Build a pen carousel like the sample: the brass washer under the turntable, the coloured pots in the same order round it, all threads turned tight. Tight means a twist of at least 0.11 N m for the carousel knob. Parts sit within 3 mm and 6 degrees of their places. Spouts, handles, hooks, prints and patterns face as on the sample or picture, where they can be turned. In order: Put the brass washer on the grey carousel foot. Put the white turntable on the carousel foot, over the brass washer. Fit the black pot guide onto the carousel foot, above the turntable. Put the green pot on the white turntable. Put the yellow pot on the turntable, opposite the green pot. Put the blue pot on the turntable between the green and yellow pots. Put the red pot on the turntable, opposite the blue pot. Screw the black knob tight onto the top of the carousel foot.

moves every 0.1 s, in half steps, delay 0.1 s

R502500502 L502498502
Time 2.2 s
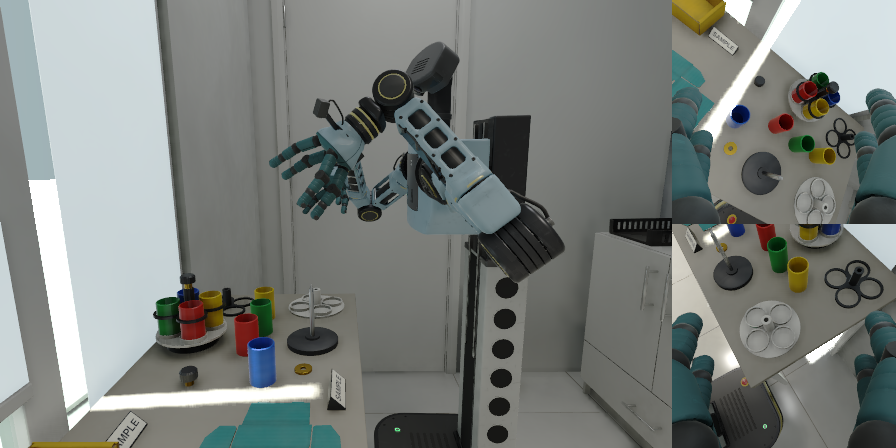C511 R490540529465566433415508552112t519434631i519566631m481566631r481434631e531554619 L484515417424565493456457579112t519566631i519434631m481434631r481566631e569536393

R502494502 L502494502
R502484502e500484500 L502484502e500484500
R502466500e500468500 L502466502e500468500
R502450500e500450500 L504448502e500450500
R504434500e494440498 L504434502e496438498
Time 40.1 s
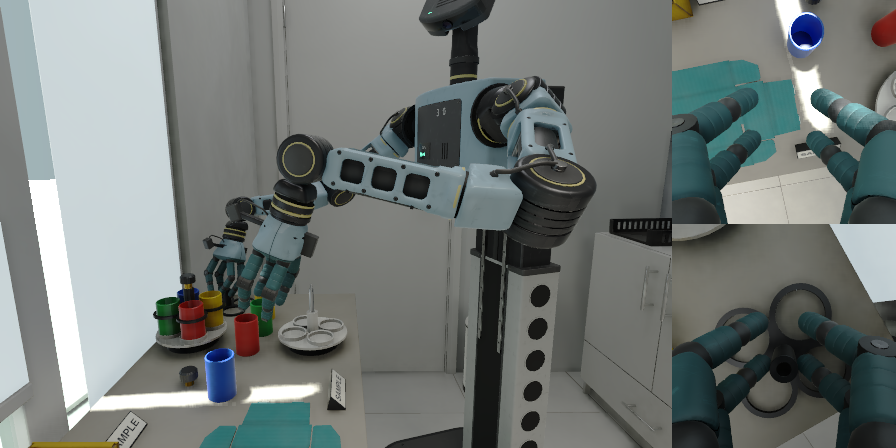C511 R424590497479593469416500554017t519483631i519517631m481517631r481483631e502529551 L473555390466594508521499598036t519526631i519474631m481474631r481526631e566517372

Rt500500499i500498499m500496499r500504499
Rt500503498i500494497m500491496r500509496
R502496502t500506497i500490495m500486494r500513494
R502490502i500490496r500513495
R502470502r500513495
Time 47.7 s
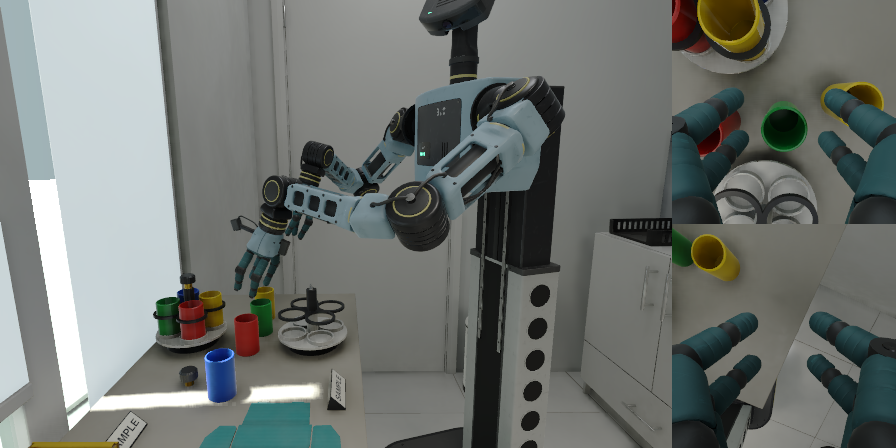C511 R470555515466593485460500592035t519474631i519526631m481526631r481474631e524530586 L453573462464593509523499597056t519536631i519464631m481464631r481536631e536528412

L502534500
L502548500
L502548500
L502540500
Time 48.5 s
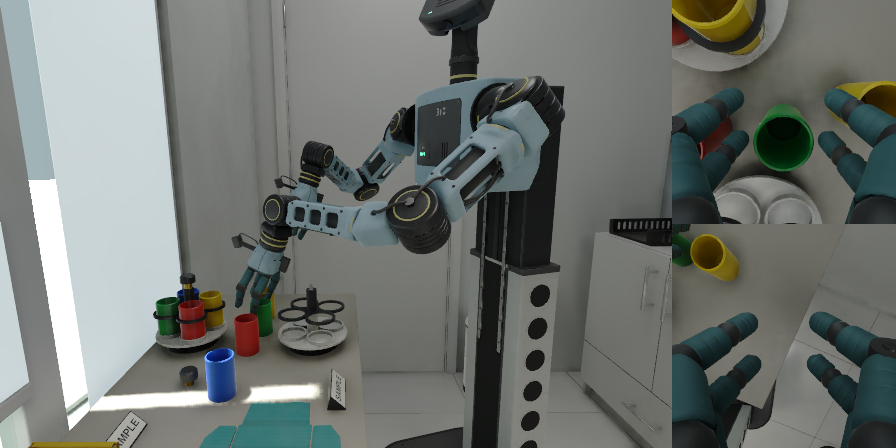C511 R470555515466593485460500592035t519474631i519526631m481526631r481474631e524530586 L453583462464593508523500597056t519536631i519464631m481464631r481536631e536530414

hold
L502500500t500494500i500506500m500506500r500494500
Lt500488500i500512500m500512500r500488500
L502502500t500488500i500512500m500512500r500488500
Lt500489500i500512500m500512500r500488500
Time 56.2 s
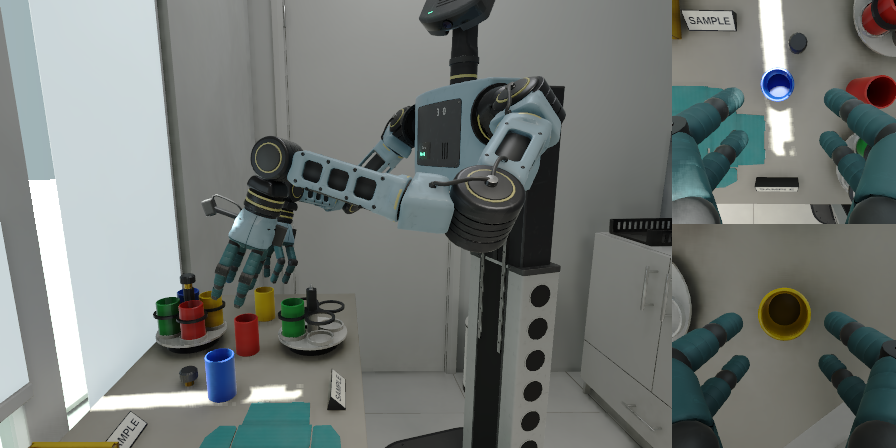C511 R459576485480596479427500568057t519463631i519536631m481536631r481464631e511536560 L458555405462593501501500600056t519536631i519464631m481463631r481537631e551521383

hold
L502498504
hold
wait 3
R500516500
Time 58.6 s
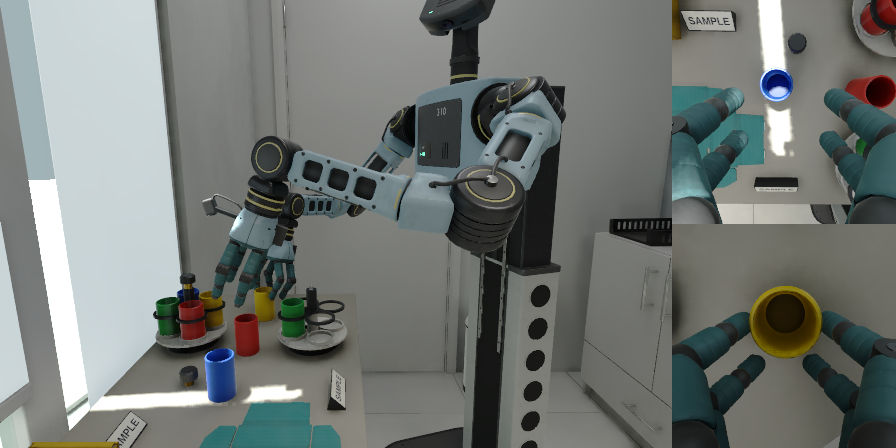C511 R459587484480596479427500568044t519471632i519531632m481523631r481476631e514538559 L458555405462593501501500600056t519536631i519464631m481463631r481537631e551521383

R502500502t500508498i500486497r500507498
R502494500t500511498i500484497m500492498r500508498e494494502
R502484500
R506460498r500503499
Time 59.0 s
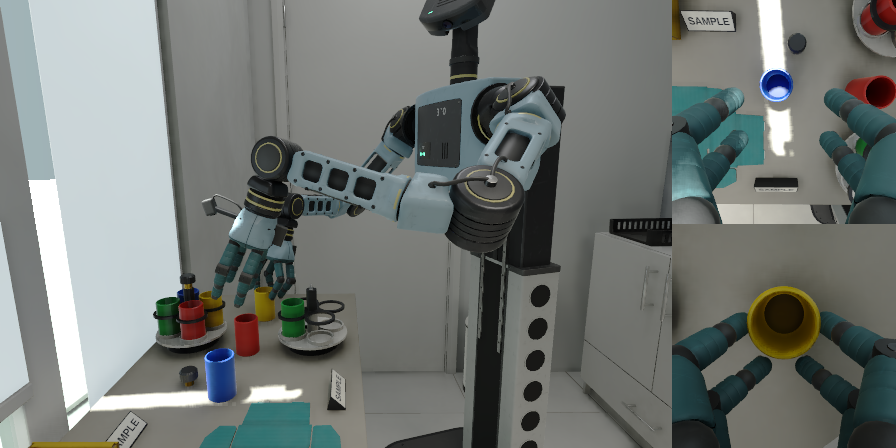C511 R459587484480596479427500568042t519471631i519530631m481516628r481483628e514538559 L458555405462593501501500600056t519536631i519464631m481463631r481537631e551521383

R514436492
R533414479500494500500
R553404463500486500500
R573406450500480500500
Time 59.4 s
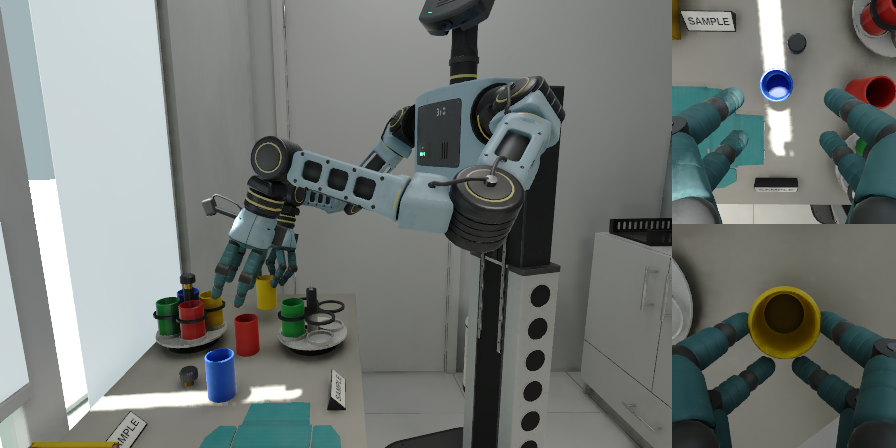C511 R461577483480596478426500567042t519471631i519530631m481514628r481485628e512537559 L458555405462593501501500600056t519536631i519464631m481463631r481537631e551521383

R588412440500478500500
R594420436500476500500
R596422432500476500500e481494447
R598426433500476500500e482492441
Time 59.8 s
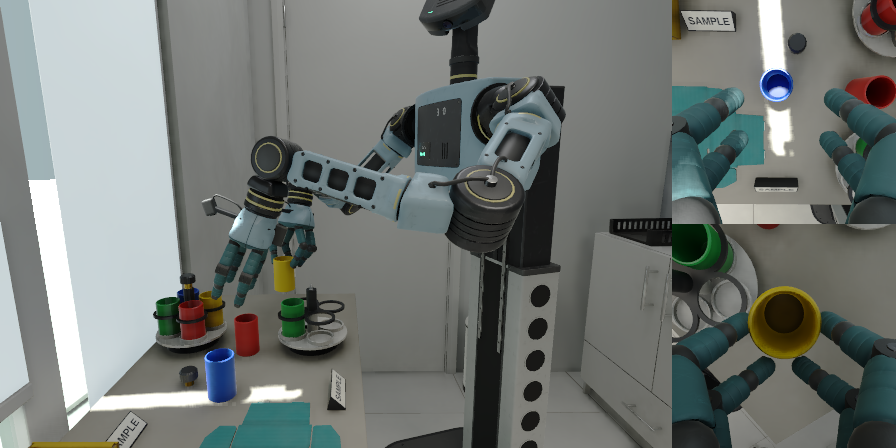C511 R474563473483596476419500558042t519471631i519530631m481514628r481485628e510536555 L458555405462593501501500600056t519536631i519464631m481463631r481537631e551521383

R598426433500476500500e480488435
R596436434500474500500e474478439
R590452438500474500500e467466449
R571484452500480498500e471468469 Le496504508
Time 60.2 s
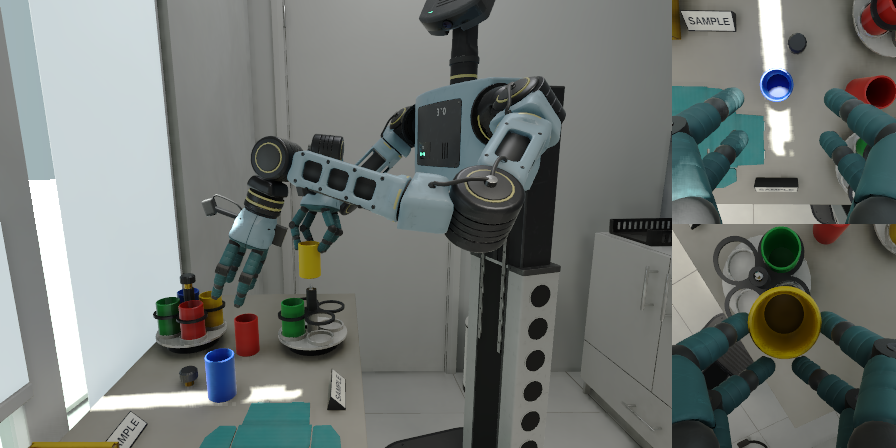C511 R490552462485595474411499547042t519471631i519530631m481514628r481485628e507534545 L458555405462593501501500600056t519536631i519464631m481463631r481537631e551521383

R553518465500488498500e486484484
R533544481500494498500e502502500
R518558492e510512508
R510558498
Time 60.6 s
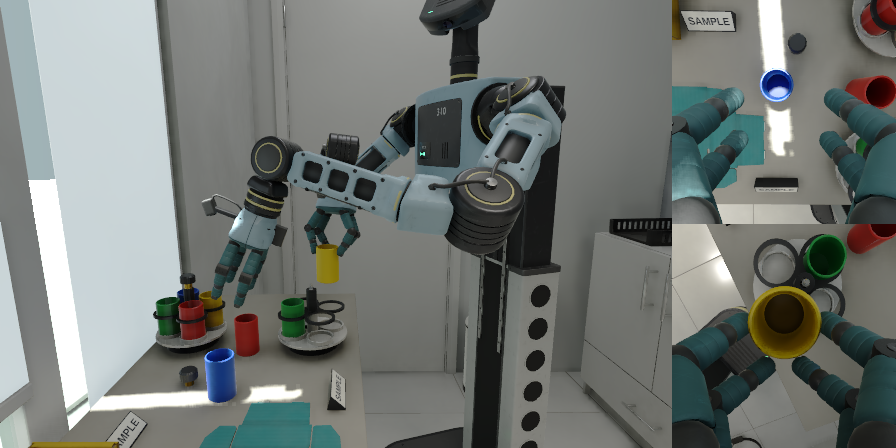C511 R498554456488596474408499540042t519471631i519530631m481514628r481485628e504531541 L458555405462593501501500600056t519536631i519464631m481463631r481537631e551521383

R504552500
R502534502
R502518502
hold
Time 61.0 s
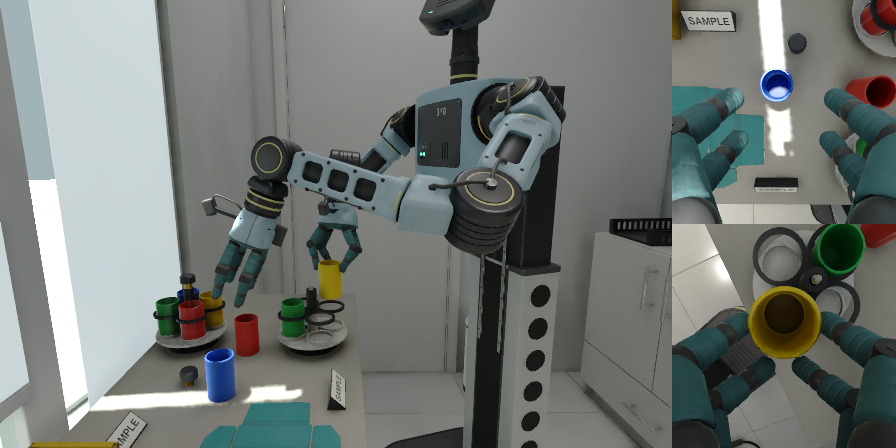C511 R499562456488596474408500540042t519471631i519530631m481514628r481485628e506533543 L458555405462593501501500600056t519536631i519464631m481463631r481537631e551522383

hold
hold
R500510502
R500522502
R502532502
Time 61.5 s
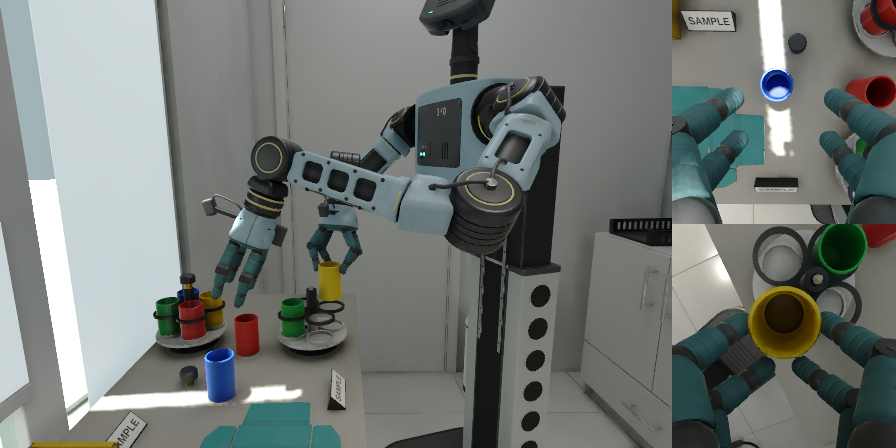C511 R499563456488596473408500540042t519471631i519530631m481514628r481485628e506534544 L458555405462593501501500600056t519536631i519464631m481463631r481537631e551522383

R502536504500500498500
R502544504
R502550504
R502552502
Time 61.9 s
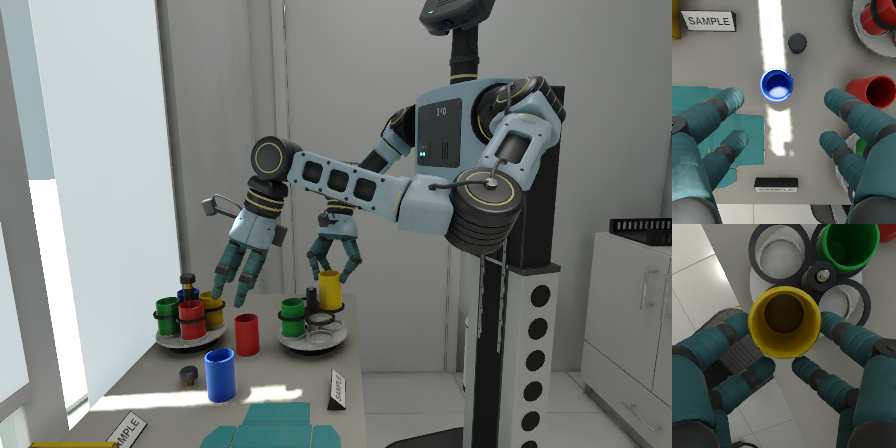C511 R499569456489596474408500540042t519471631i519530631m481514628r481485628e508535545 L458555405462593501501500600056t519536631i519464631m481463631r481537631e551522383

R502548502
R502540502
R502534502
R502522502
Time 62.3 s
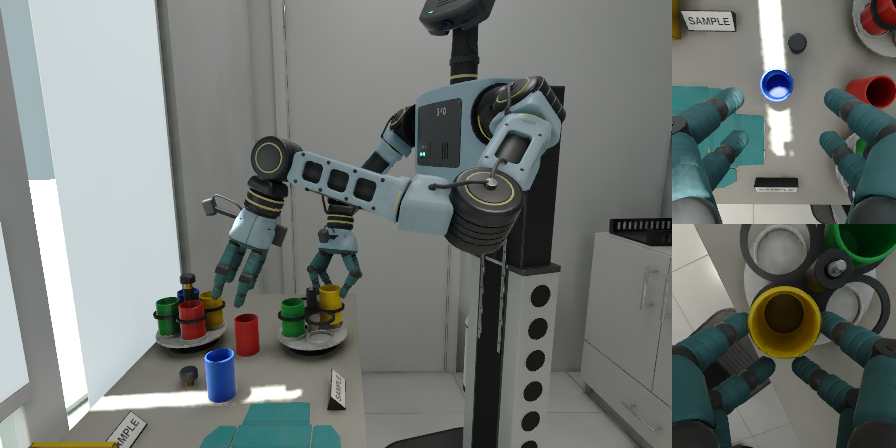C511 R499577456489596474408500540042t519471631i519530631m481514628r481485628e510537546 L458555405462593501501500600056t519536631i519464631m481463631r481537631e551522383

hold
hold
hold
hold
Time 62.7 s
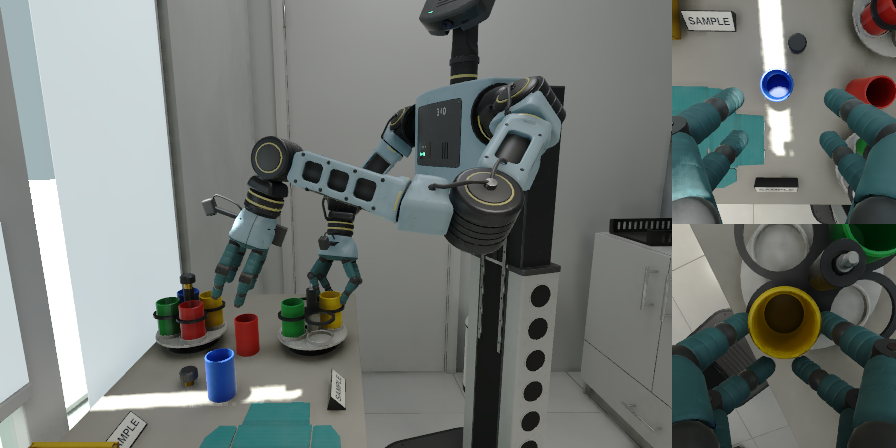C511 R499580456489596474408500540042t519471631i519530631m481514628r481485628e511538546 L458555405462593501501500600056t519536631i519464631m481463631r481537631e551522383

Rt500505499i500492498 L506512510498514498500
R502500502t500501500i500501500 L510526518498528498500
Rt500498500i500502500m500502500r500498500 L513540526498540498500
R502498502t500495500i500504500m500505500r500495500 L517546530500544498500
R502496502t500490500i500508500m500517502r500484502 L517550532500544498500
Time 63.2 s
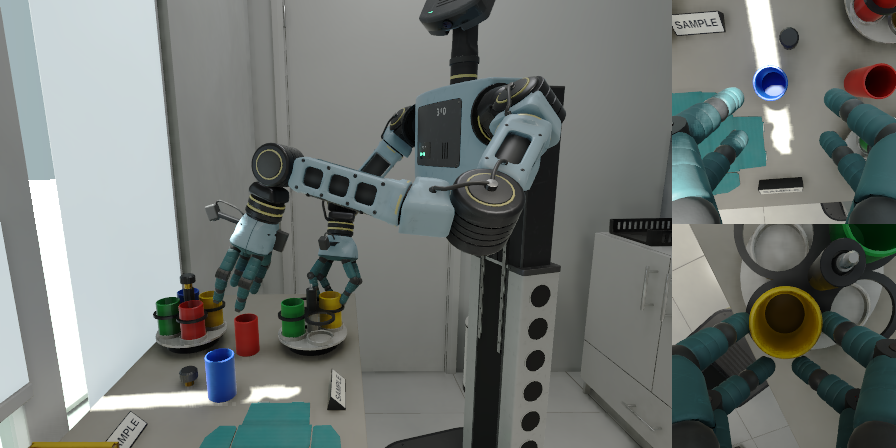C511 R499580456489596474408500540045t519471631i519532632m481514628r481485628e511538546 L459558407464593504513500599056t519536631i519464631m481463631r481537631e551522383

R502490502t500491500m500518503r500483503 L517552532500544498500
R500466502t500497500i500503499m500516502r500485502 L515550530500546498500
R500438504m500510501r500490501e480482493 L513544524500546498500
R494408518i500498500r500494501 L510538518500538498500
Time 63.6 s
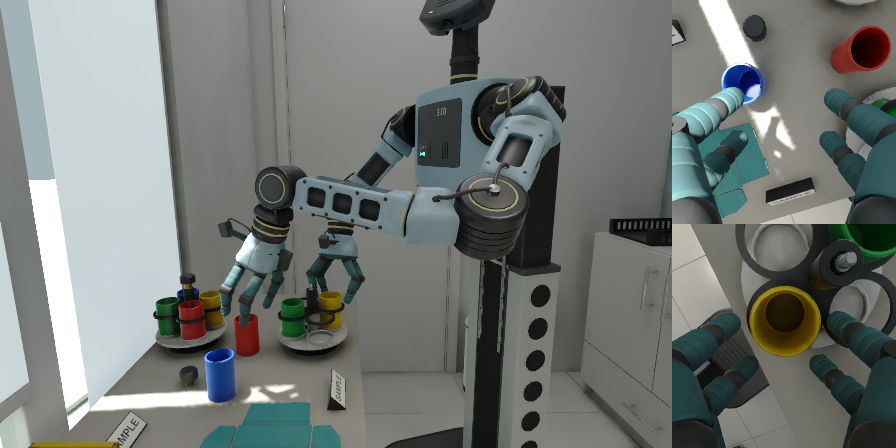C511 R499578456489596474408500540061t519462631i519539631m481530630r481470630e510538546 L462567412467594513537500593056t519536631i519464631m481463631r481537631e553524384

R485394536500504500500 L508532512500530498500
R470404567500514500500m500502500 L504522508
R458426595500524500500
R447452615502528500500 L502502504
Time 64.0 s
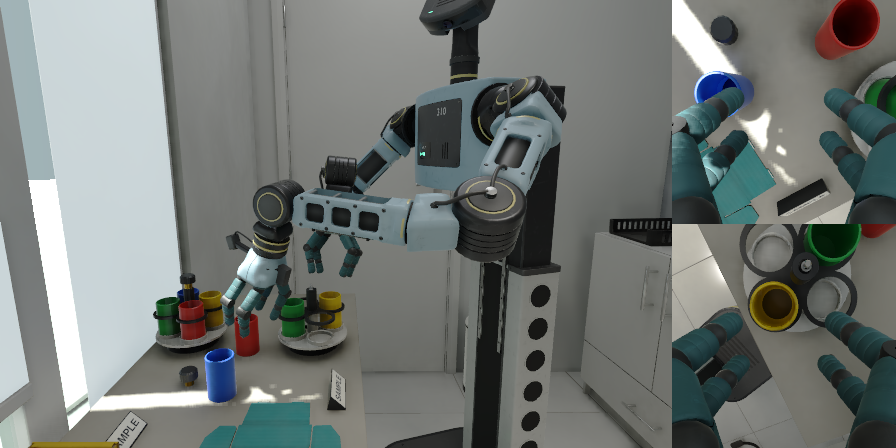C511 R496563461488596473409500542057t519463631i519537631m481535631r481464631e507534548 L463572414471594519554500584056t519536631i519464631m481463631r481537631e553525384

R443472627502530500500
R441484630502530500500e515472610
R441490632502530500500
R439490632502530500500
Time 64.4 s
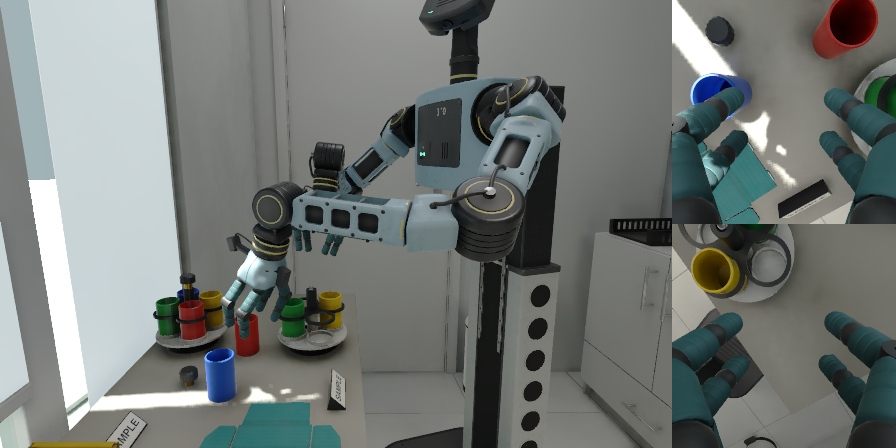C511 R487557479484596476417501556057t519463631i519537631m481536631r481464631e508531564 L463573415471594519554500584056t519536631i519464631m481463631r481537631e553525384

R439490630502530500500
R441490628502528502500
R445490621500524502500
R453492603500522502500
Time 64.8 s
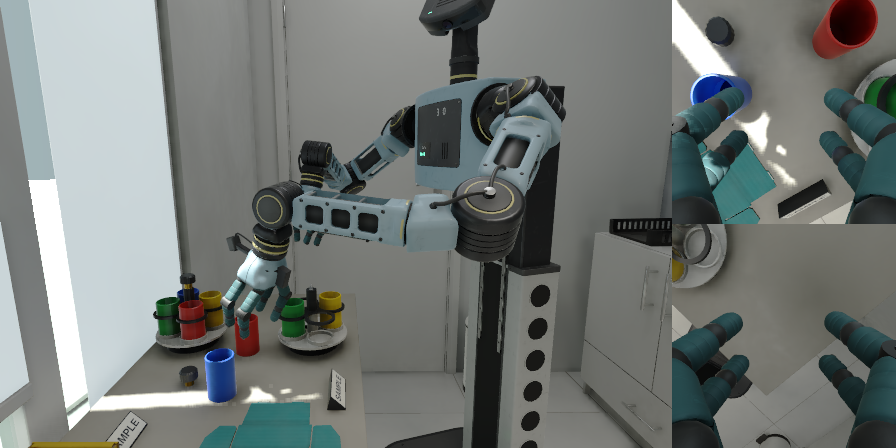C511 R477556500481596479427501569057t519463631i519537631m481536631r481464631e513525581 L463573415471594519554500584056t519536631i519464631m481463631r481537631e553525384

R464494579502520500500
R479496549502514500500
hold
hold
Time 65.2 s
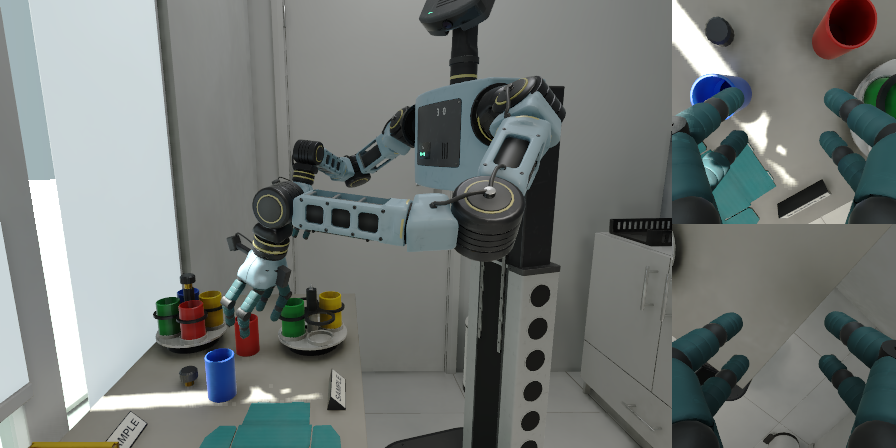C511 R470555515478596481435500576057t519463631i519537631m481536631r481464631e517519591 L463573415471594519554500584056t519536631i519464631m481463631r481537631e553525384

hold
hold
L482498488
L461498473
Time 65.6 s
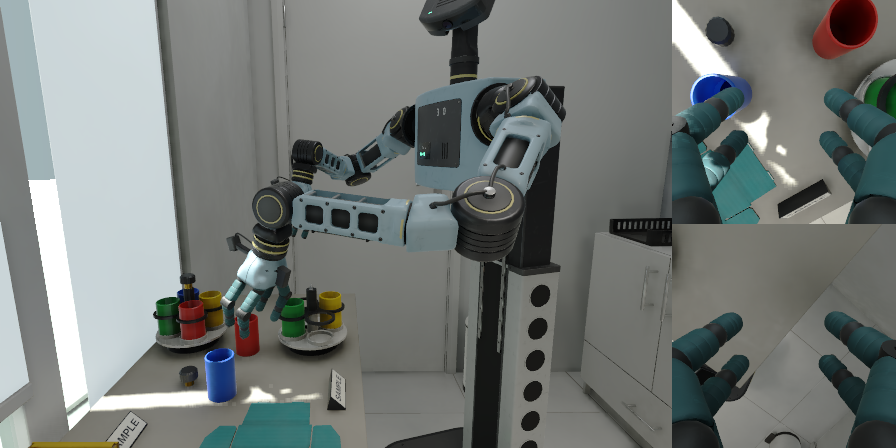C511 R469555516478596482436500577057t519463631i519537631m481536631r481464631e518518591 L463573415471594519554500584056t519536631i519464631m481463631r481537631e553525384

L437498458
L425500452
L431500456
L447498465498502502500
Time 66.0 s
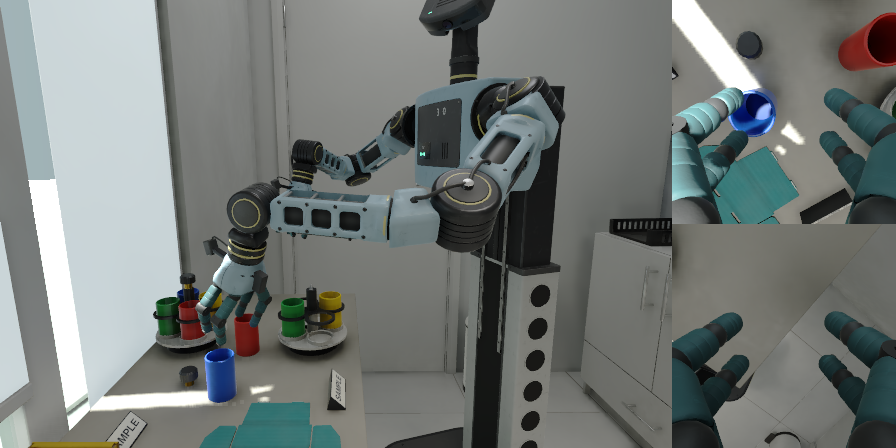C511 R469555516478596482436500577057t519463631i519537631m481536631r481464631e518518591 L453573408472594519554499584056t519536631i519464631m481463631r481537631e546522388

L469498479
hold
L496498496
hold
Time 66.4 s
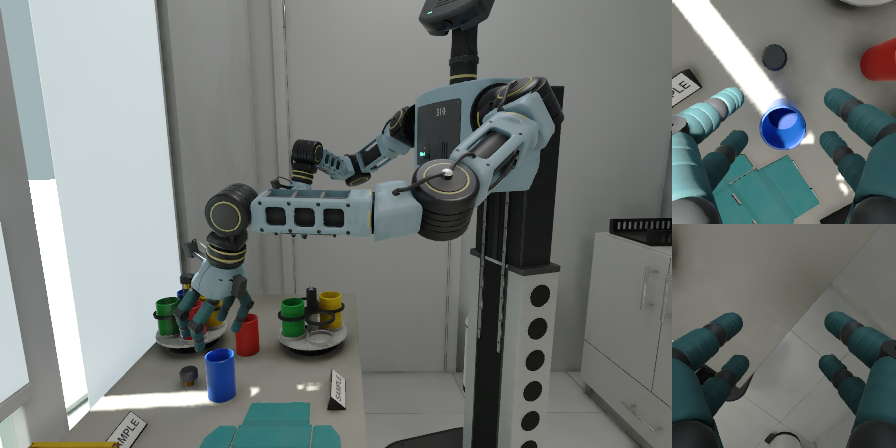C511 R469555516478596482436500577057t519463631i519537631m481536631r481464631e518518591 L447573405472594519555500583056t519536631i519464631m481463631r481537631e540519392

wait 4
L504498498
hold
L502498498
hold
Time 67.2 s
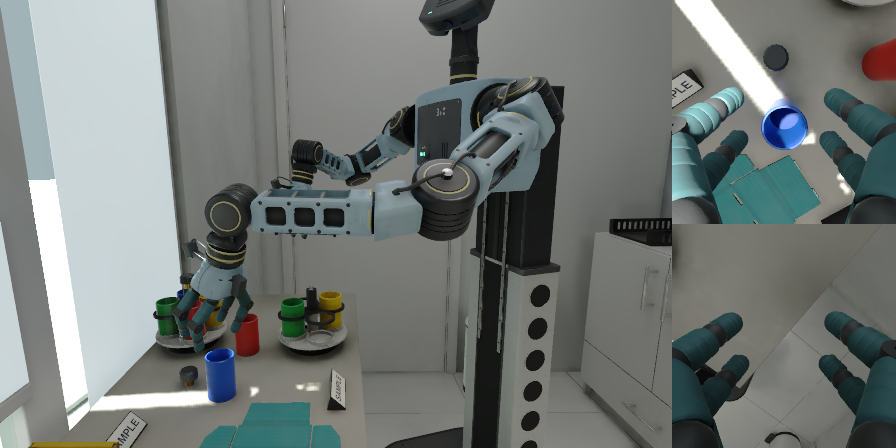C511 R469555516478596482436500577057t519463631i519537631m481536631r481464631e518518591 L447573404471594519555500583056t519536631i519464631m481463631r481537631e540519392

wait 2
L504516502500498500500
L504534502
L504546502
L502548502
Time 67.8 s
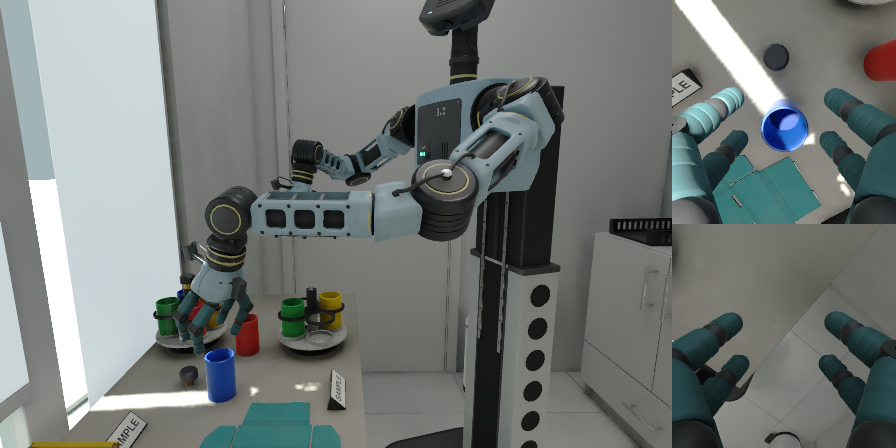C511 R469555516478596482436500577057t519463631i519537631m481536631r481464631e518518591 L447575404472594518555500584056t519536631i519464631m481463631r481537631e540519392

L502540500
L502530500
L502518500
hold
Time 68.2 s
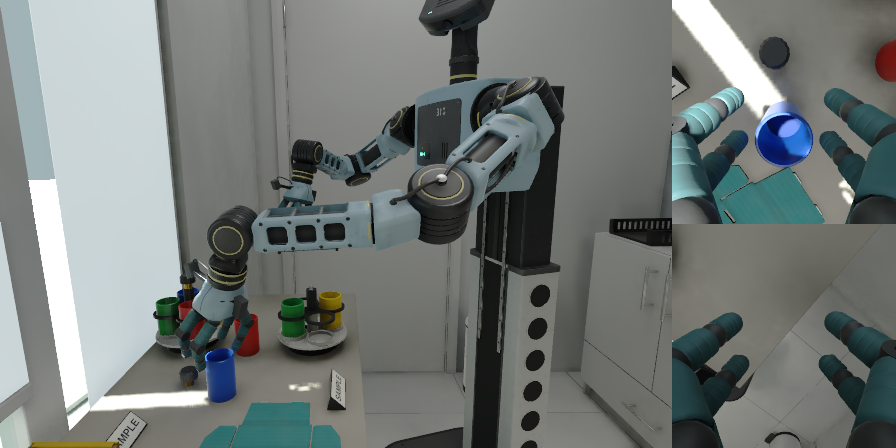C511 R469555516478596482436500577057t519463631i519537631m481536631r481464631e518518591 L447582405472594519555500584056t519536631i519464631m481463631r481537631e539521394

hold
hold
hold
L504500500t500488500i500512500m500512500r500488500
hold
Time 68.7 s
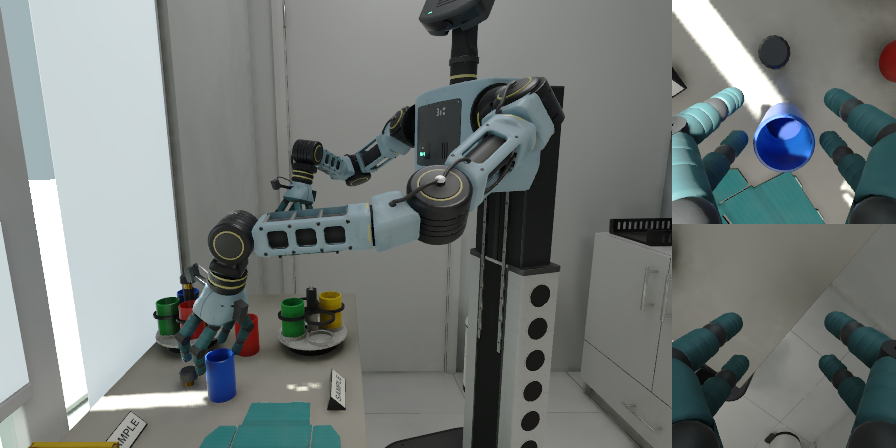C511 R469555516478596482436500577057t519463631i519537631m481536631r481464631e518518591 L447583405471594518554500584056t519536631i519464631m481463631r481537631e539521395

L504502500t500488500i500512500m500512500r500488500
Li500506500m500500499r500499500
L502502500t500495500i500506500r500501500
L502502500t500498499i500504499m500506499r500495499
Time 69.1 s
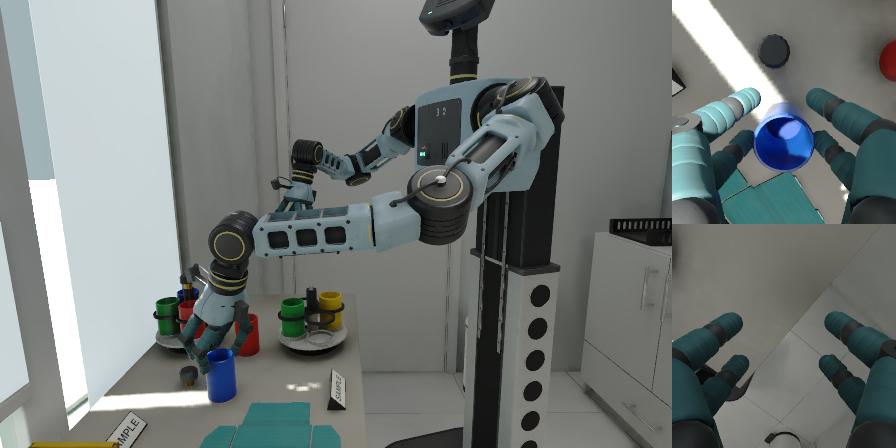C511 R469555516478596482436500577057t519463631i519537631m481536631r481464631e518518591 L447584405471594518554500584030t519523631i519476631m481469632r481530631e539521395

L502500500502500500500t500495498i500508497m500512498r500489498
R502498500 Lt500493497i500511496m500517497r500484496
L504492500
L504482500500500500500
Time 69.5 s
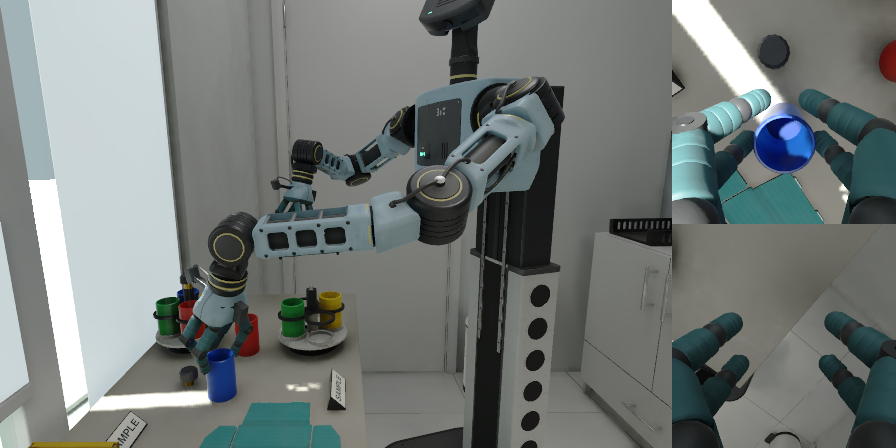C511 R469555516478596482436500577057t519463631i519537631m481536631r481464631e518518591 L447584405471594519554500584015t519516629i519485629m481471631r481530631e539521395

L506456504t500499500
L508430510e506492484
L519408531500508500500e513492478
L535400553500516500500
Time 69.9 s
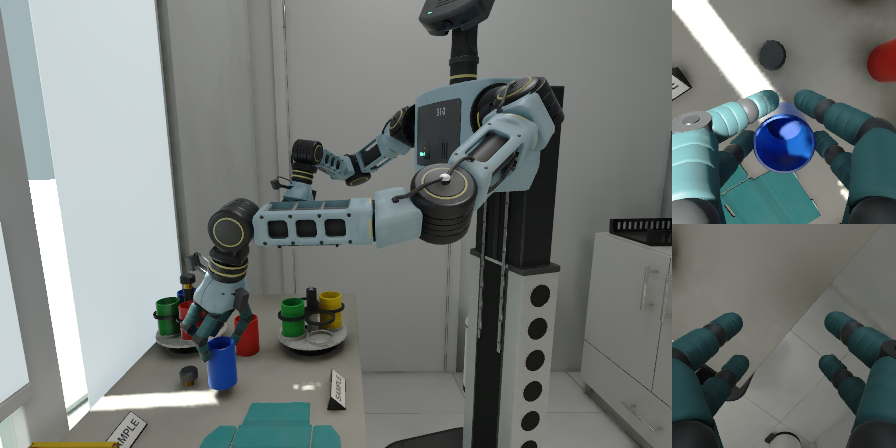C511 R469555516478596482436500577057t519463631i519537631m481536631r481464631e518518591 L448577406471594519555500584009t519514629i519489627m481471631r481529631e540520393

L550406579500524500500
L562418596500528500500
L567430608502530498500
L571438612502532498500
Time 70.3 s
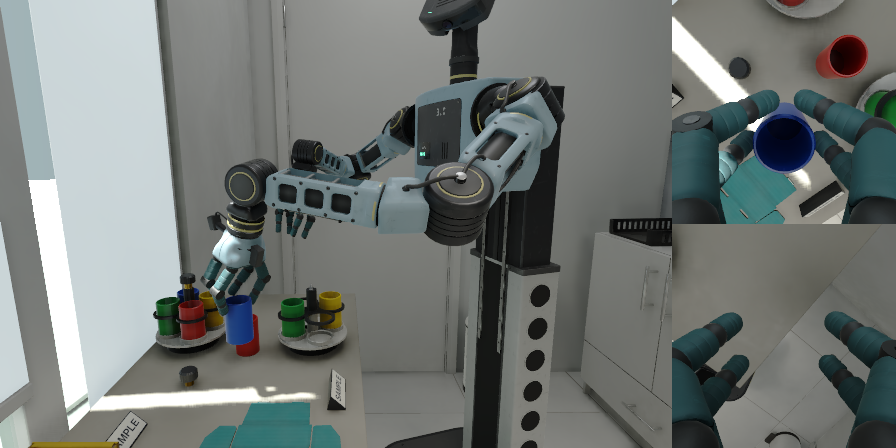C511 R469555516478596482436500577057t519463631i519537631m481536631r481464631e518518591 L455562418473594522564501577009t519514629i519489627m481471631r481529631e544520389

L571440614502532498500
L573442614502532498500
L571442616502532498500e488504518
L571442614502532498500e481504524
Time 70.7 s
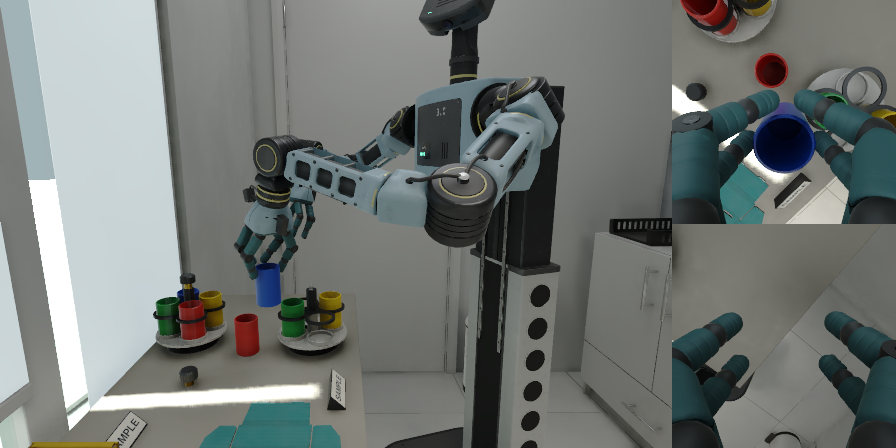C511 R469555516478596482436500577057t519463631i519537631m481536631r481464631e518518591 L466553436478594526576500565009t519514629i519489627m481471631r481529631e545520388

L569452612502534498500e477504529
L565464604502534500500e477504529
L554494585500526500500e485510526
L540522561500516500500e497518522
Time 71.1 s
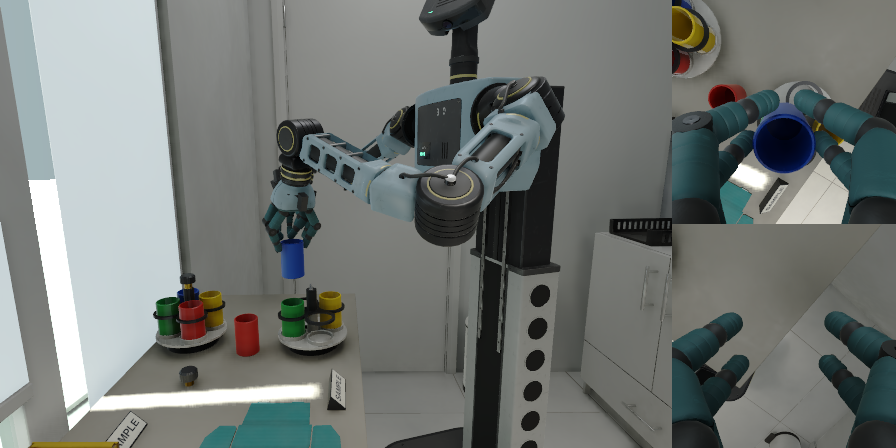C511 R469555516478596482436500577057t519463631i519537631m481536631r481464631e518518591 L476546454483594530587500550009t519514629i519489627m481471631r481529631e542521391

L525546537
L514558518502504498500
L508560508
L504554502
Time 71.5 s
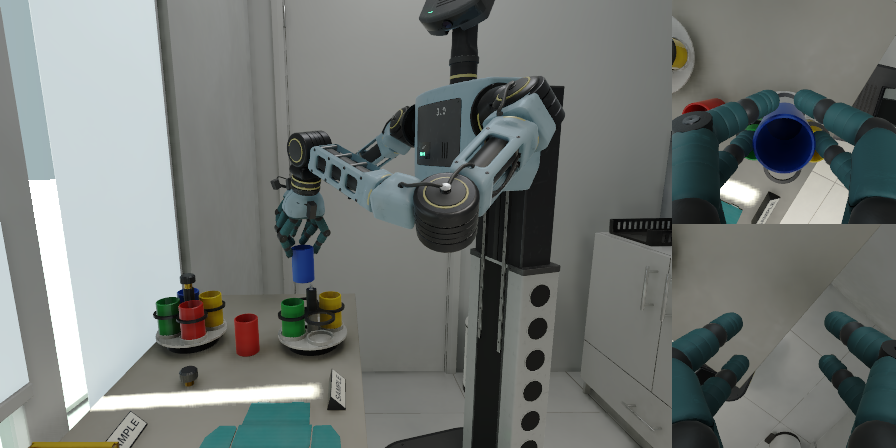C511 R469555516478596482436500577057t519463631i519537631m481536631r481464631e518518591 L480553460485594531589500545009t519514629i519489627m481471631r481529631e542524394

L504536500
hold
L504506498500500502500
hold
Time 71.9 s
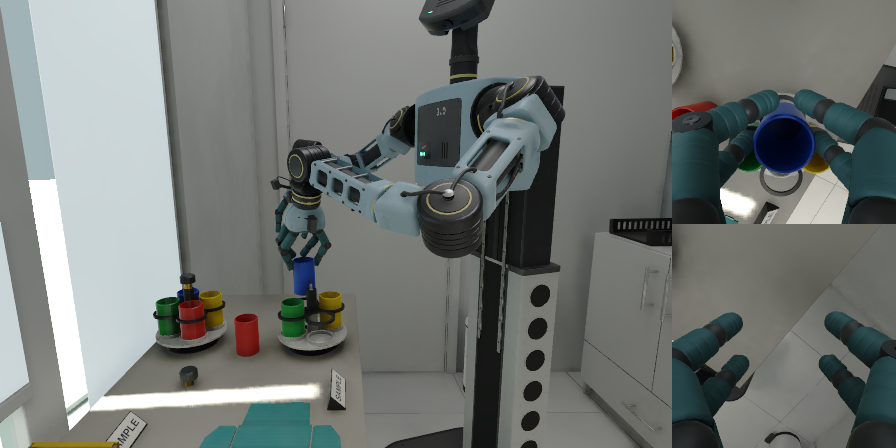C511 R469555516478596482436500577057t519463631i519537631m481536631r481464631e518518591 L480559460485594531589499545009t519514629i519489627m481471631r481529631e544526394

hold
hold
L500510500
L500522500498500502500
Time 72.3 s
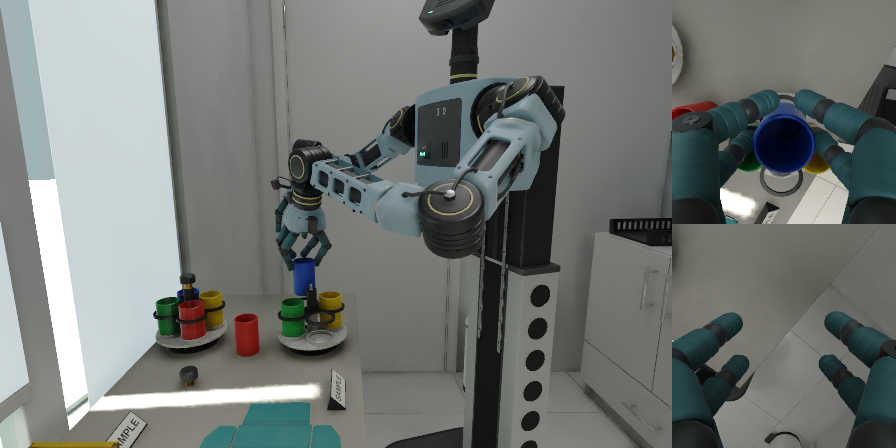C511 R469555516478596482436500577057t519463631i519537631m481536631r481464631e518518591 L480559460485594531589500545009t519514629i519489627m481471631r481529631e544526394

L502530500
L502532498
L502532498
L502534498
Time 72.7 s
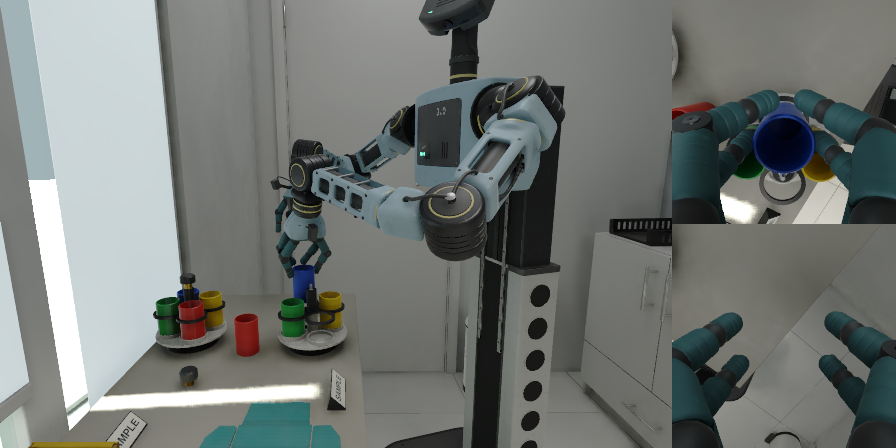C511 R469555516478596482436500577057t519463631i519537631m481536631r481464631e518518591 L480564460484594530589501545009t519514629i519489627m481471631r481529631e545527394

L502542500
L502550500
L502548498
L502542498
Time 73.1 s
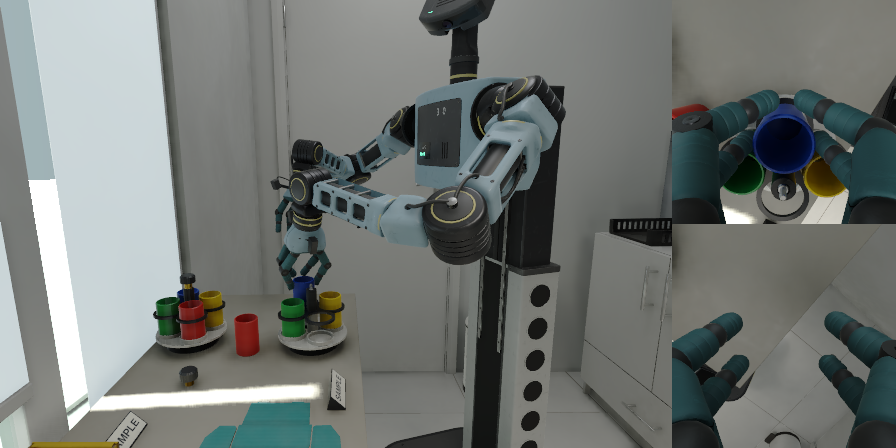C511 R469555516478596482436500577057t519463631i519537631m481536631r481464631e518518591 L480571460484594530589501545009t519514629i519489627m481471631r481529631e547529395

L502534498
L504528500
hold
L502508500
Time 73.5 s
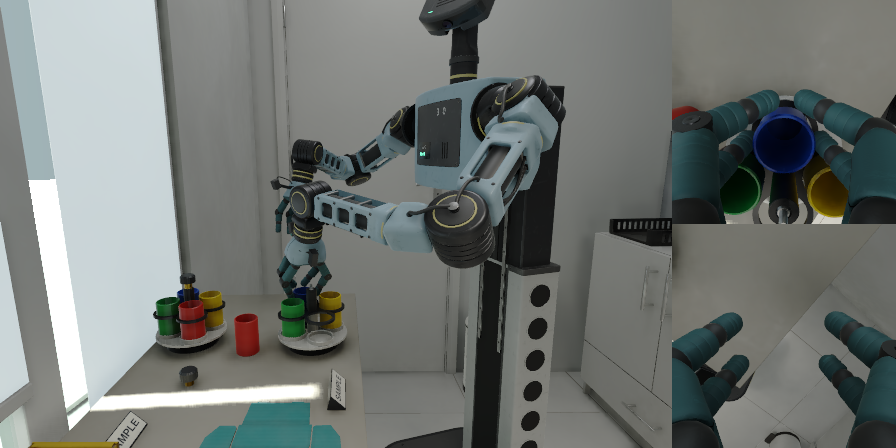C511 R469555516478596482436500577057t519463631i519537631m481536631r481464631e518518591 L480576460484594530589501545009t519514629i519489627m481471631r481529631e548531395

hold
L502500498
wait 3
Li500499500
Lt500505501i500494502m500510498r500490498
Lt500515502i500483503m500500499r500500499
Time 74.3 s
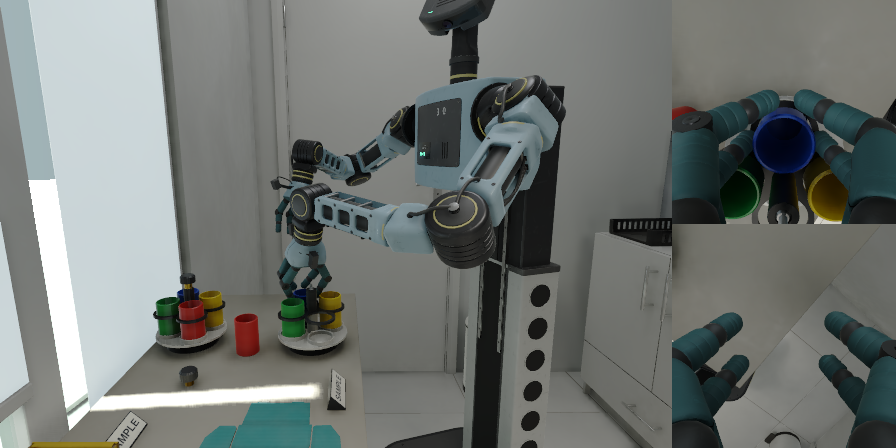C511 R469555516478596482436500577057t519463631i519537631m481536631r481464631e518518591 L480577460484594530589501545009t519514629i519489627m481471631r481529631e548531395

Lt500521502i500476503m500493500r500506500
L502498500m500492500r500507500
L502490500i500487501m500492500r500507500
L502466500m500496500r500504500e496498500
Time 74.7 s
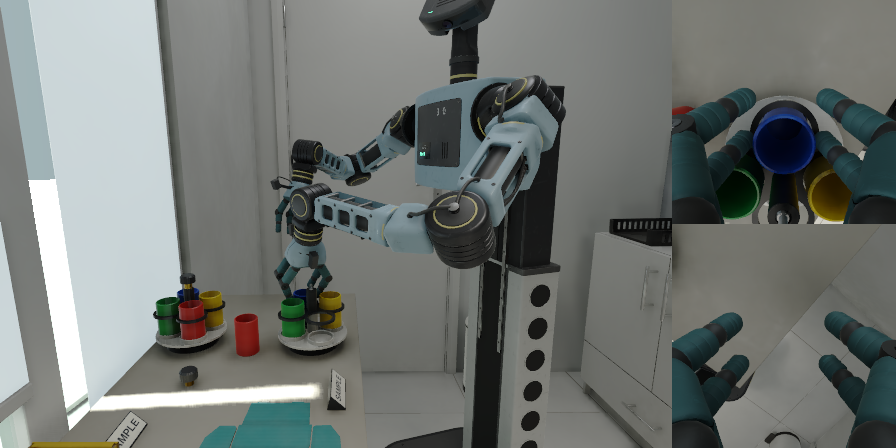C511 R469555516478596482436500577057t519463631i519537631m481536631r481464631e518518591 L480577460484594530589501545047t519533631i519469631m481467631r481534631e548531395

L500438498m500499500r500501500
L492410490t500501500
L484394482500498500500
L481414477500484500500
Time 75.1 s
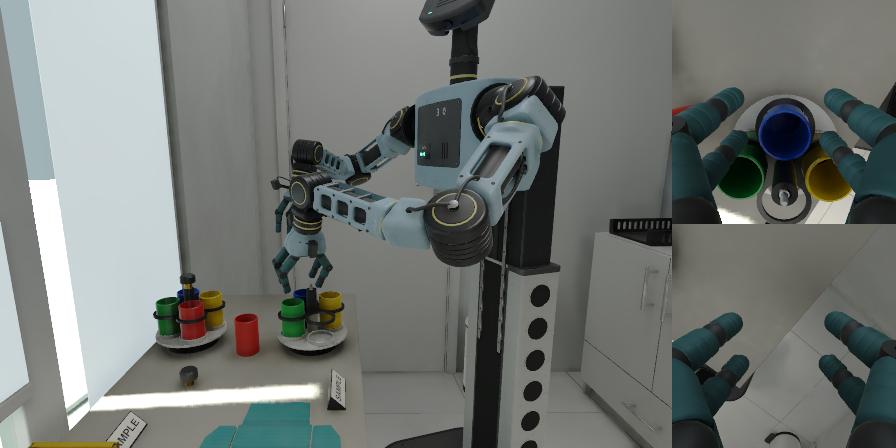C511 R469555516478596482436500577057t519463631i519537631m481536631r481464631e518518591 L479569460484594530589501545056t519536631i519464631m481463631r481537631e547529395

L479446477500470498500
L479478475500458498500
L477496473498454498500
L473508471498452498500
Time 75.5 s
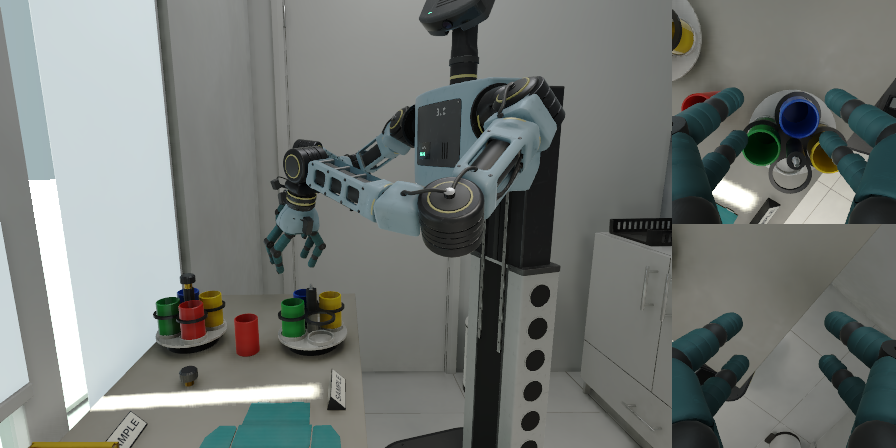C511 R469555516478596482436500577057t519463631i519537631m481536631r481464631e518518591 L476559456481594528583500556057t519536631i519464631m481463631r481537631e544526393

L471516469498452498500e500508512
L467520467498452498500e500510514
L465524463498450498500
L463530461498450498500
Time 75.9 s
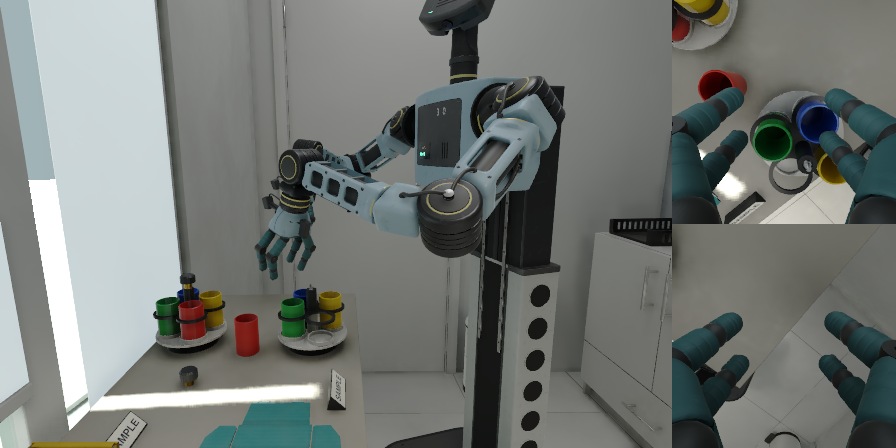C511 R469555516478596482436500577057t519463631i519537631m481536631r481464631e518518591 L471560451476595521565500576057t519537631i519464631m481463631r481537631e544526395

L461532459498450498500
L461536459498452498500
L463536461498452500500
L467538467498452500500
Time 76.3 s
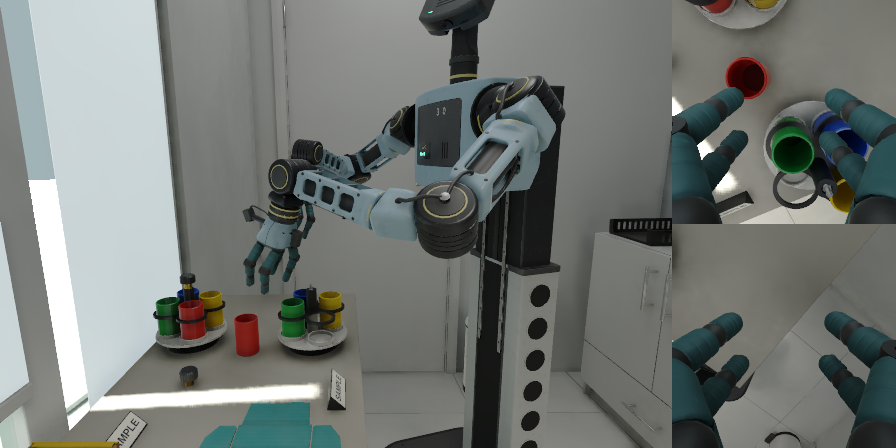C511 R469555516478596482436500577057t519463631i519537631m481536631r481464631e518518591 L464566445473595513541499591057t519537631i519464631m481463631r481537631e543527397

L475538473498454500500
L481540479498466500500
L488540486
L494530492
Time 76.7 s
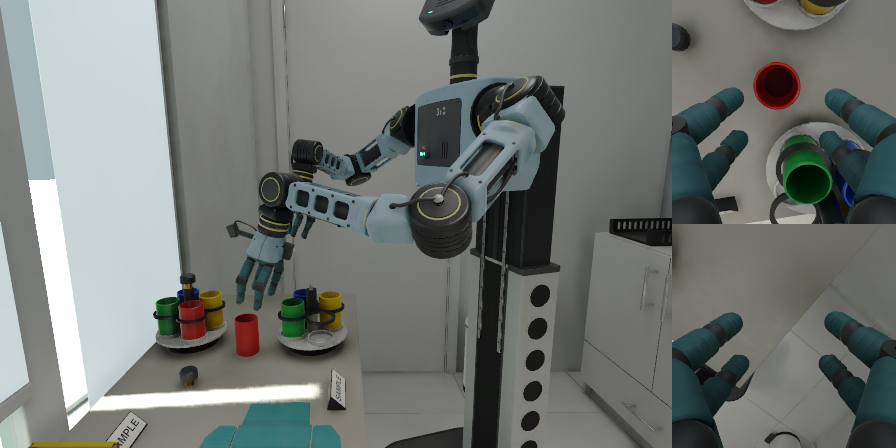C511 R469555516478596482436500577057t519463631i519537631m481536631r481464631e518518591 L459572440471596505518500598057t519537631i519464631m481463631r481537631e542528400

hold
hold
hold
L502500498
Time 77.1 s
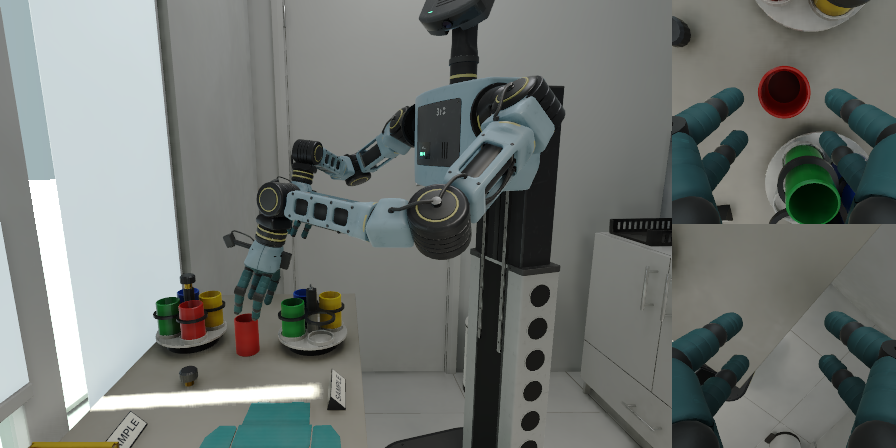C511 R469555516478596482436500577057t519463631i519537631m481536631r481464631e518518591 L458576439471596504514500599057t519537631i519464631m481463631r481537631e542529401

hold
L502508498
L502524500
L504540500
L504548500
